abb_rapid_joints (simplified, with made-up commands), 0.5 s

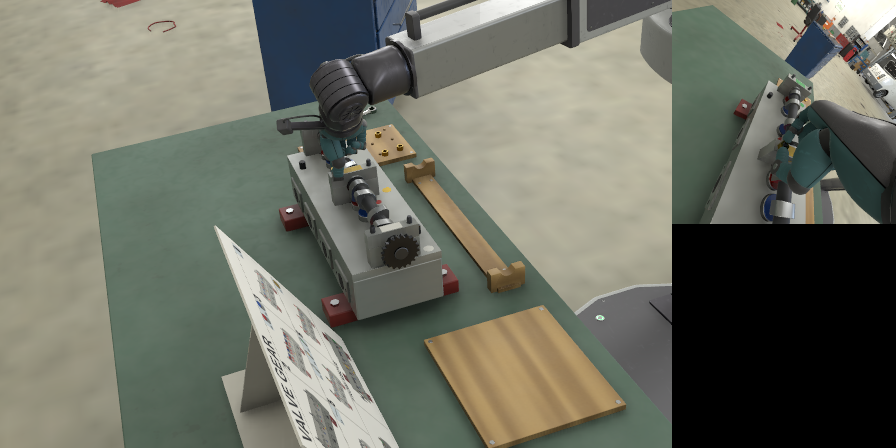R joints -8 87 250 -35 -100 110, 761 -6 144, 1 0 -100, -23 -97 0, 0, tips 18 36 104, 19 60 105, 7 33 70, -8 28 64, -17 31 56. Torso joints 711. Base. Camera 1052 1185 850, -19 -81 -55, -95 30 -12
MoveAbsJ [-8.3,86.8,249.7,-34.8,-99.9,109.8], v10, fine, tool0;
g_MoveTo 0.0;
Set_thumb [17.8,35.9,103.7];
Set_index [18.6,59.6,104.7];
Set_middle [7.0,32.9,70.2];
Set_ring [-7.6,28.5,63.9];
Set_little [-16.9,30.8,56.3];
Set_torso [710.6];
Set_base [0.0,0.0,0.0];

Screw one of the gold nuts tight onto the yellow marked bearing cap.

MoveAbsJ [-8.2,86.9,262.1,-33.9,-103.2,113.0], v100, fine, tool0;
Set_thumb [17.8,37.9,102.7];
Set_index [19.5,55.6,102.7];
Set_middle [7.0,33.0,70.2];
Set_ring [-7.7,28.6,62.4];
Set_little [-16.4,30.8,57.0];
Set_base [0.2,0.0,0.0];
